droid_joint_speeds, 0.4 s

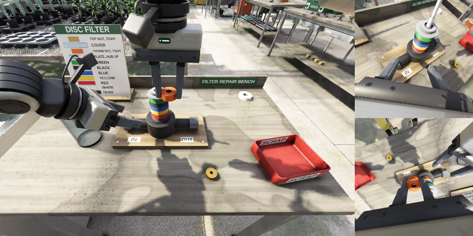R joints 114 11 -88 90 113 -96 -95, 387 18 218, 1 1 -100, 8 100 1, 32. L joints 101 69 -100 136 72 -47 32, 409 131 129, 50 -49 -71, -70 -71 0, 75. Torso joints 364. Base. Head 0 43. Camera 123 0 391, 73 0 -69, 0 -100 0

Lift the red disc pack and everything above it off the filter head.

[-0.17, 0.26, -0.26, 0.84, -0.24, 0.46, 1.44, 0.80, 0.00, 0.00, 0.00, 0.00, 0.00, 0.00, 0.00, 0.32, 0.000, 0.000, 0.000, 0.000, 0.00, 0.00]
